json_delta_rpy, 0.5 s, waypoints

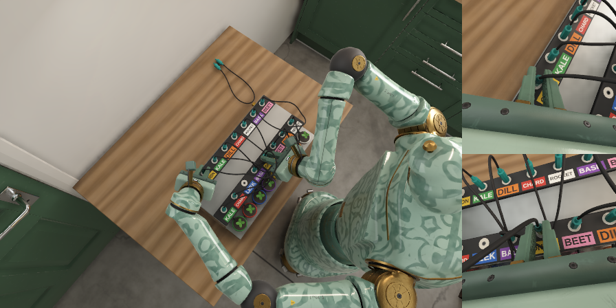R 489 -25 112, 69 -18 -70, -26 -97 -1, 12. L 659 98 109, 7 -72 -69, -100 -9 0, 12. Base. Camera 522 321 1030, 8 -32 -95, -92 -38 5

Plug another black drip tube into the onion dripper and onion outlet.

{"right": {"position": {"x": 3.9, "y": 0.1, "z": -26.9}, "rotation": {"roll": 0.4, "pitch": 2.2, "yaw": 0.2}, "grip": 0.00}, "left": {"position": {"x": 3.2, "y": -1.6, "z": -26.1}, "rotation": {"roll": 0.7, "pitch": 0.1, "yaw": 0.0}, "grip": 0.00}}
